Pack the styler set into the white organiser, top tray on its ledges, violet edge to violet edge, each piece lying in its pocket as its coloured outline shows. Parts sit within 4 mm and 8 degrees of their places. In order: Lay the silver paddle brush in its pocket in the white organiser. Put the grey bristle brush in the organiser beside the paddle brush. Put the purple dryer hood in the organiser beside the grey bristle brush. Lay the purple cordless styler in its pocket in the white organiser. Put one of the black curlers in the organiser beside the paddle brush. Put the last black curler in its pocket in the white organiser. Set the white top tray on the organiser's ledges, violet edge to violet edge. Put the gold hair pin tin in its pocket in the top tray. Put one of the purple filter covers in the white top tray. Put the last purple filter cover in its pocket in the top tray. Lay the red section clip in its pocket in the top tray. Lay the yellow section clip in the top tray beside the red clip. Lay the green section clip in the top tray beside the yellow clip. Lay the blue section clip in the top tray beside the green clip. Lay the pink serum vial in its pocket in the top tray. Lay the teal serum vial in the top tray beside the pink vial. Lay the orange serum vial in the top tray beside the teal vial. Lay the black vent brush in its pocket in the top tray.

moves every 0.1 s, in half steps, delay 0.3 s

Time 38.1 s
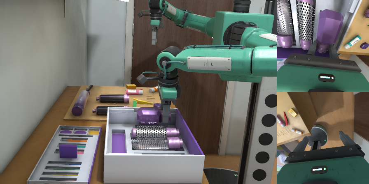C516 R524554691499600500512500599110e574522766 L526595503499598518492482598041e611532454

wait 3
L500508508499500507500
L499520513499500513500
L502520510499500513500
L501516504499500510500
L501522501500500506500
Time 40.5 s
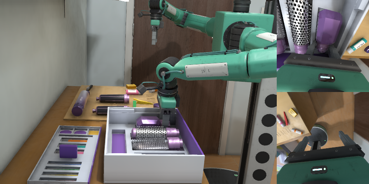C516 R524554691499600500512500599110e574522766 L526604505499598517492482598048e608531454

L501462496
L501448499500502500500
L490426507500506500500
L473414519497512500500
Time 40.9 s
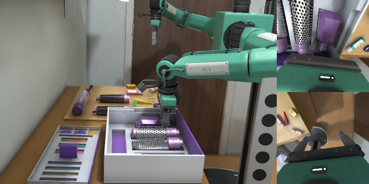C516 R524554691499600500512500599110e574522766 L526601505499598518492482598044e609532454

L444442541494530500500
L416480561492550500500
L402500570490558502500
Re500502500 L399504570489558503500e349486535
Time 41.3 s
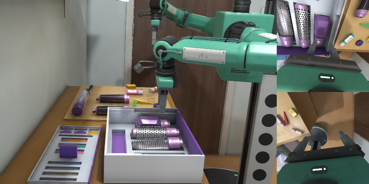C516 R524554691499600500512500599110e574522766 L522586507500599516500484599044e607531454

L402504570490556504500
L402502570490556507500
L402508570492556509500
L399508570493556507500e388490567
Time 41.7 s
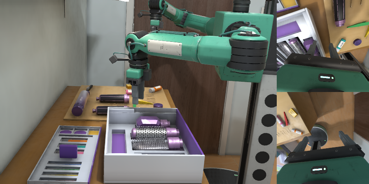C516 R524554691499600501512500599110e574522766 L500586522504600508541491591044e575529459

L398508568493556507500
L398508568493556510500
L398510571495556511500
L399508570496556510500e420502584
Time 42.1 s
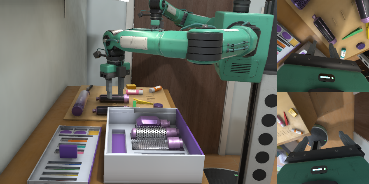C516 R524554691499600501512500599110e574522766 L478587537502600501575498566044e549527472

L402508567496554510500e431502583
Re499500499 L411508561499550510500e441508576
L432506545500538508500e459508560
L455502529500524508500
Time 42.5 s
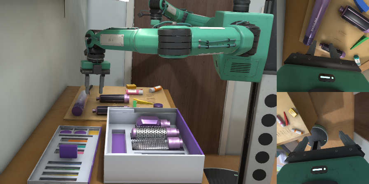C516 R524554692499600501512500599110e574522766 L456589553495600498596505528044e529527489

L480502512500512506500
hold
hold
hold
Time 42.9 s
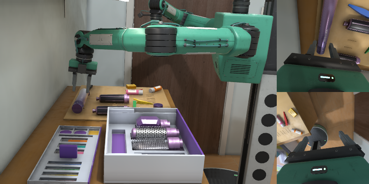C516 R524554692499600500512500599110e574523766 L443591562490599499599510504044e520528502

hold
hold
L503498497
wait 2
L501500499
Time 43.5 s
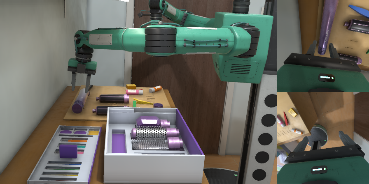C516 R524554692499600500512500599110e574522766 L442591562489599500599511503044e520528502

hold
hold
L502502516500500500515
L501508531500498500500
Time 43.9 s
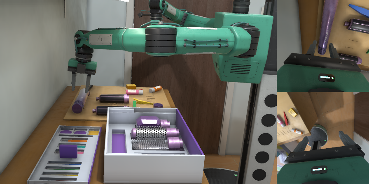C516 R524554692499600500512500599110e574522766 L442591562489599500599511503044e520528502

L498520542
L499532544500498500500
L502542527
L503546508500500500500
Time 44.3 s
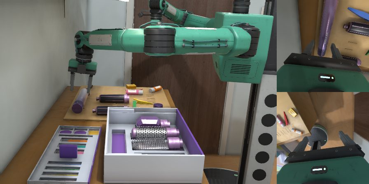C516 R524554692499600500512500599110e574522766 L442592565489599500599511504059e518529504

L503540497
L501528499
hold
L503502500
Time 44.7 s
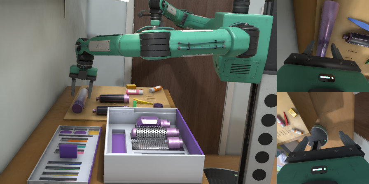C516 R524554692499600500512500599110e574522766 L442601571490599499599510504059e516533509

Le496492507
L501498499
hold
hold
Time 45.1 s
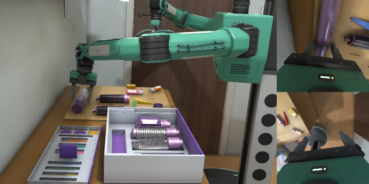C516 R524554692499600500512500599110e574522766 L442605571490599499599510504059e516535509

hold
hold
L503496500500500500476
hold
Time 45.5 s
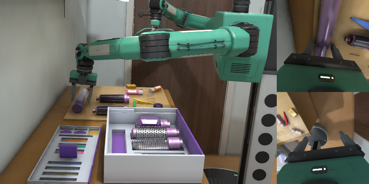C516 R524554692499600500512500599110e574522766 L442605571490599499599510504059e516534510

hold
hold
L501496499
L503476497
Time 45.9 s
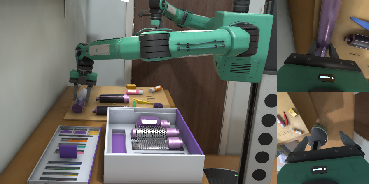C516 R524554692499600500512500599110e574522766 L442605571490599499599510504042e516534510

L505454489500500500490
L522442460
L537442427
L548450404501498501500
L555460394
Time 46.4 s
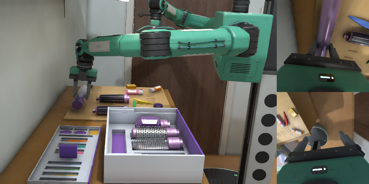C516 R524554692499600500512500599110e574522766 L442601570490599499599510504042e516532508

L556466390e565488421
L554466391e572484425
L554464391499498499500
L554464391
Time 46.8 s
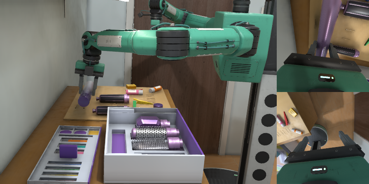C516 R524554691499600500512500599110e574522766 L453590548489599500599511505042e528528490

L556474390
L557486389
L557492389501498499500
L557494389e581504459
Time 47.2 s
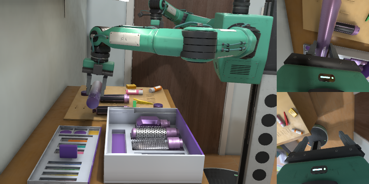C516 R524554692499600500512500599110e574523766 L464583525489599499599511506042e545526474

L556496390
L556498390
L556504390497498500500
L555514394
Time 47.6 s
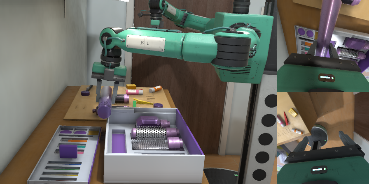C516 R524554691499600500512500599110e574523766 L476582500490599500599510506042e565528462

L545534413
L533548437
L521550467
L508540491
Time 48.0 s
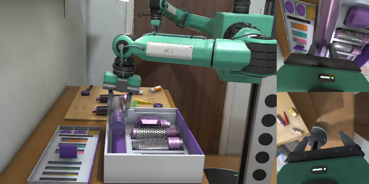C516 R524554691499600500512500599110e574523766 L488586476489599499599511507042e583531456

L503522503500500500500
hold
hold
hold
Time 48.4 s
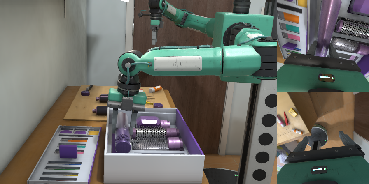C516 R524554691499600500512500599110e574523766 L491596470490599499599510507042e589532455

hold
hold
L501494504
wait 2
L501494501
hold
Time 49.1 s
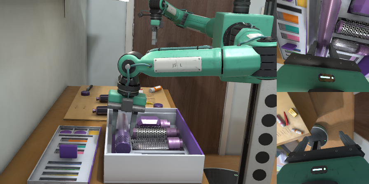C516 R524554691499600501512500599110e574523766 L491597470490599499599510507042e589532455

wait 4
L494496506503500500500
L487498510507500501500
L490502507
L497506503504500501500
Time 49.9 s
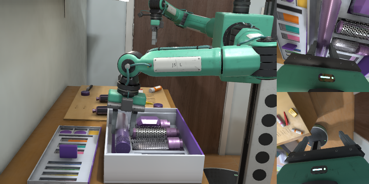C516 R524554691499600501512500599110e574523766 L491596470490599500599510507042e588532455

L501512501
L503518500
L504512496
L504502493
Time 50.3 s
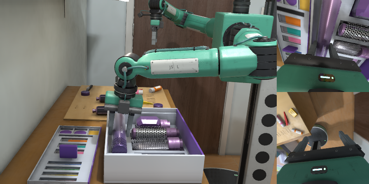C516 R524554691499600500512500599110e574523766 L489598471489599504599511508042e586532456

L504502496497500500500
L503508500494500500500
L501512504493500499500
L501510504494500500500
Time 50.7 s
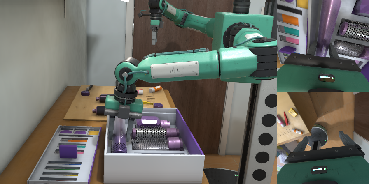C516 R524554691499600501512500599110e574523766 L489601470489599504599511508042e586532456

L501504504
hold
L503496503
hold
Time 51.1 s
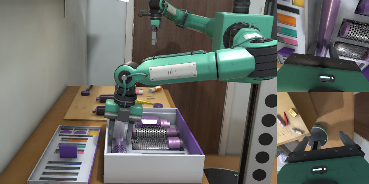C516 R524554691499600500512500599110e574523766 L489605470489599500599511507042e585532456

L503498503500500500510
L503498503500500500503
L501496501
L501490501
L501478501
L504462501
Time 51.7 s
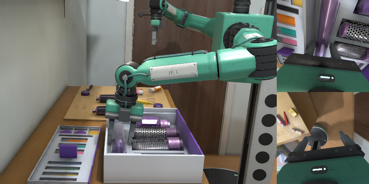C516 R524554691499600500512500599110e574522766 L489604470489599500599511507048e586532456

L504450504
L500432517500490500500
L496424538499476499500
L490446574500456497500
